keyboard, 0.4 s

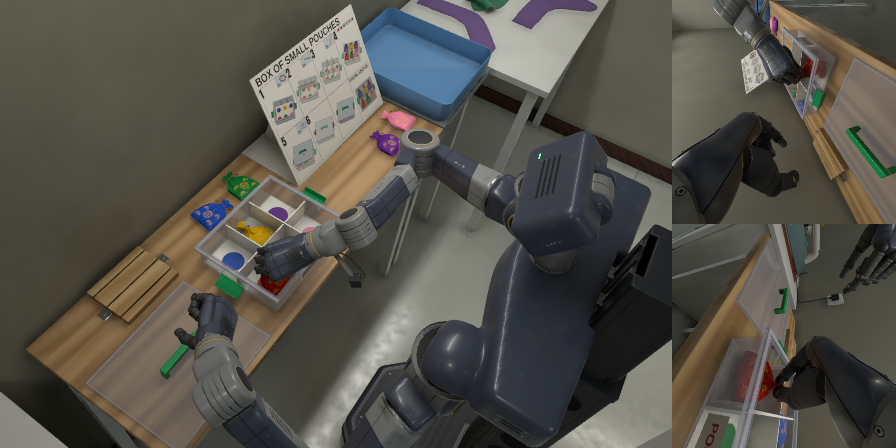R -66 1017 643, -51 76 40, -72 -12 -69, 0, tips 13 32 126, 17 49 125, 6 44 70, -10 41 62, -21 40 56. L -179 894 450, -72 58 38, -47 0 -88, 24, tips 15 -20 124, 15 -74 126, 6 -43 74, -10 -40 66, -21 -39 60. Base. Camera 1086, 7 79 60, 100 -9 0

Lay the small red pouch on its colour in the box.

R> f9 thumb 0 -11 1 index -2 18 3 middle 0 0 4 ring 0 -1 3 little 0 -1 2 L> x1
